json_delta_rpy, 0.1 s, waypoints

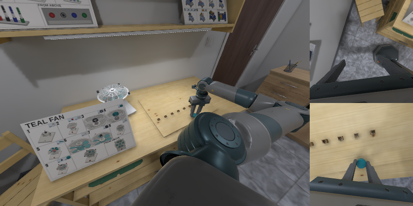R 157 -682 39, 0 0 -100, -71 -70 0, 37. L 377 532 386, 0 0 -100, 0 -100 0, 128. Base. Head -56 40. Camera 99 -71 605, 43 -63 -64, -83 -56 0

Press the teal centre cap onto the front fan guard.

{"right": {"position": {"x": 6.2, "y": 4.8, "z": 25.1}, "rotation": {"roll": -0.7, "pitch": 0.0, "yaw": 0.0}, "grip": 0.21}, "left": {"position": {"x": 0.7, "y": 0.5, "z": -0.4}}, "base": {"forward": -0.3, "left": -0.4, "turn_left": 0.0}}
